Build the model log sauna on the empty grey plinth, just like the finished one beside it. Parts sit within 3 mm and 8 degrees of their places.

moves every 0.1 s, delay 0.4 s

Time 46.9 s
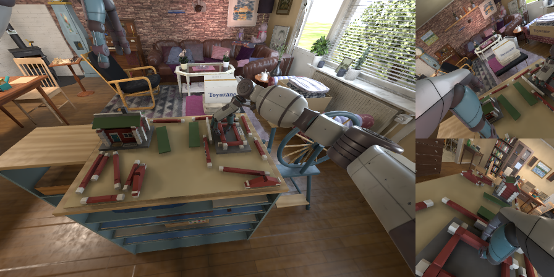C542 R519622403502600498400502491015t521540653i529575655m505575654e607573320 L437519360500600499509499400119t521514652i530370654m506370654e360536293 E494542

Lt500490500i500510500m500511500
Rt500500499i500501500m500501500 Lt500490500i500509500m500510500
R500501500t500499500i500501500m500502500 Lt500490500i500510500m500510500
Rt500495500i500505500m500506500 Lt500489500i500510500m500510500
Rt500494500i500506499m500506500 Lt500489500i500510500m500511500
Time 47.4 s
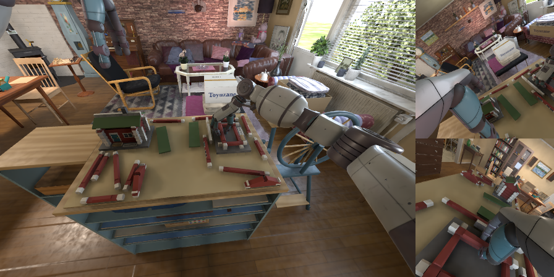C542 R519622403502600498400502491018t521538653i529576655m505576654e607573320 L437519360500600499509499400106t522505653i530380655m506379654e360536293 E494542

Rt500496500 Lt500489500i500510500m500511500
Rt500499500 Lt500489500i500510500m500511500
Lt500490500i500511500m500511500
Lt500491500i500511500m500511500
Lt500491500i500511500m500511500
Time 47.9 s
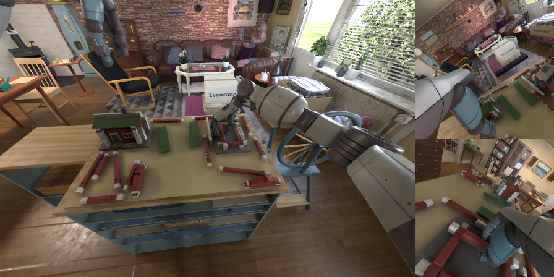C542 R519623403502600498400502491027t521534653i529581655m505582654e607573320 L437519360500600499509499400076t522490653i530394655m506394654e360536293 E494542

Lt500491500i500506500m500505500
Lt500492500i500505500m500505500
Lt500498499i500505499
Lt500501500i500502500m500501500
Lt500499500m500501500
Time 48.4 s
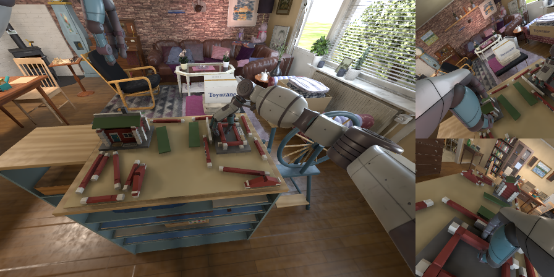C542 R519623403502600498400502491030t521533653i529583654m505583654e607573320 L437519360500600499509499400040t522474653i530413655m506413655e360536293 E494542

R500497500 L498498500500501500500t500495499i500503499m500502499
R500491500 L496496501500502500500t500499500i500500499m500501500e495495495
R501481499500501500500 L487497502500506500500t499500500i500499500e486490484
R502473497500502500500 L475501502500511500500e474489469
R506465490500505500500 L463509501500516499500e467499459
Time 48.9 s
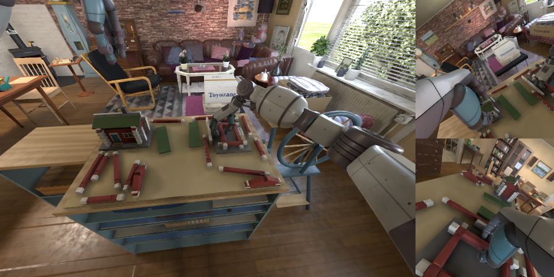C542 R519623403502600498400502491030t521533653i529583654m505583654e607573320 L437519360500600499509499400033t522470653i530417655m506416655e360536293 E494542

R511461480500509500500e530484487 L455519501500519499500e467512456
R519461471500514500500e543483477 L452527502500521499500e471522457
R524464465500518501500e549483469 L453530503500521499500e475523459
R528472460500520501500 L455535503500520499500
R530476458500521501500 L457537503500519500500
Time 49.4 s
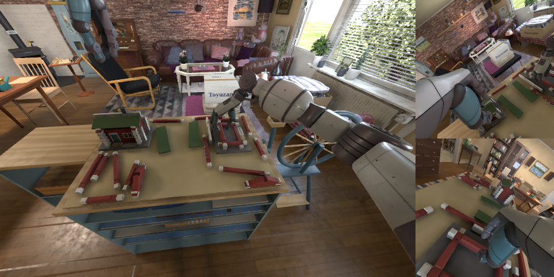C542 R520610400502600498400502496030t521533653i529583654m505583654e614567317 L426520360499600499491499400030t521467653i530417655m506417655e347535278 E494542

R530481456500522501500 L458539503500518500500
R530486455500522501500 L460542502500517500500
R530491455500522501500e543482449 L462544502500516500500
R530494455500523500500 L465545502500515500500
R528499459499521500500 L468546502499514500500
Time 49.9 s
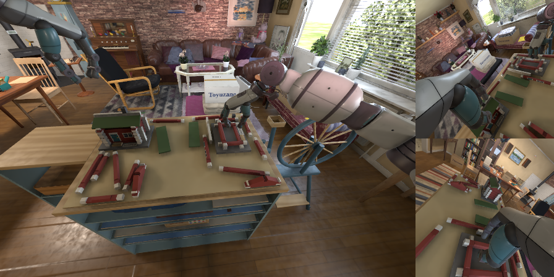C542 R533594381501600500404501529030t521533653i529583654m505583654e640559298 L402537362500600499457499410030t521467653i530417655m506417655e337546260 E494542

R523506465499517501500 L470548502499513500500
R517510476499512500500 L473550503500512500500
R509512487500507500500 L476552502500511500500
R504510495 L478553502500510500500
L481554502499508501500
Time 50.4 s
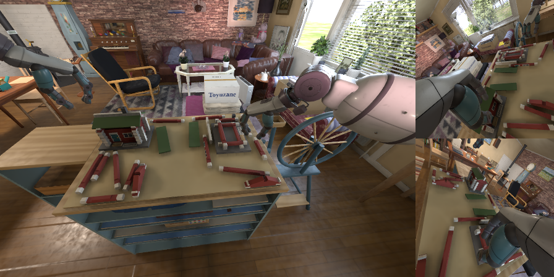C542 R548591359500600501423500564030t521533653i529583654m505583654e658551272 L384560363501600499434499425030t521467653i530417655m506417655e334554249 E494542

R500501500499500500500 L485554501500506501500
L489554500500505500500
R500500500 L491550499500504500500
L495544500
L497534500
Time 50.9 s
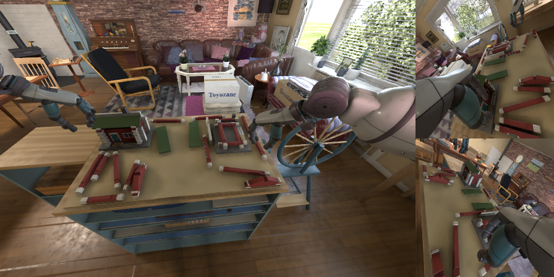C542 R551595354500600501429500570030t521533653i529583654m505583654e661550267 L373587364500600498422499438030t521467653i530417655m506417655e334561245 E494542

L500523500e500503498
L500512500
L500504500
L500501500500501500500
L500500500
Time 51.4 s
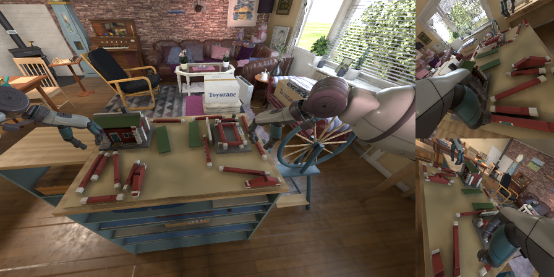C542 R551595354500600500429500570030t521533653i529583654m505583654e661550267 L370608364501600498419500442030t521467653i530417655m506417655e335567243 E494542

hold
hold
hold
L501497500500499500500
L502493501499497501500
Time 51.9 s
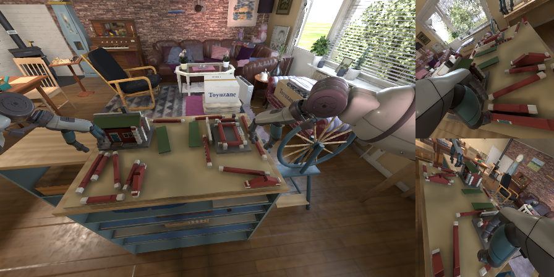C542 R551595354500600500429500570030t521533653i529583654m505583654e661550267 L370611364501600498418499442030t521467653i530417655m506417655e334567243 E494542

L504488502499496501500
L506483503499494502500e498489503
L507479504498492502500e498486503
L507474504498491502500e498484504
L509472503498489502500e498485504
L509469503499488502500e497483502
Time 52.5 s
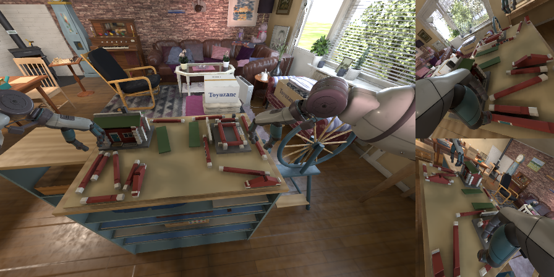C542 R551595354500600500429500570030t521533653i529583654m505583654e661550267 L371608365500600497421498439030t521467653i530417655m506417655e334565243 E494542

L510466503499486502500e497481502
L509464503500485501500e497480502
L510465502500485501500e497480500
L510465502501485501500e498481501
L509465501502484501500e498481499
